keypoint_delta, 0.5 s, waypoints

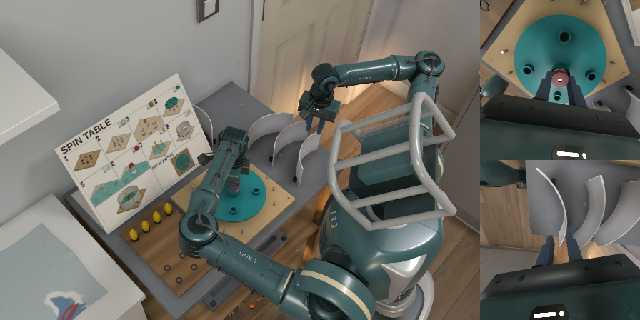R 249 1130 984, 0 100 0, -91 0 42, 24. L 5 1197 819, 0 100 0, 12 0 99, 29. Base. Camera 1282, 2 80 60, 100 -2 0

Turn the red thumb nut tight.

R500500500 L500501500513500458487500543 B500500500
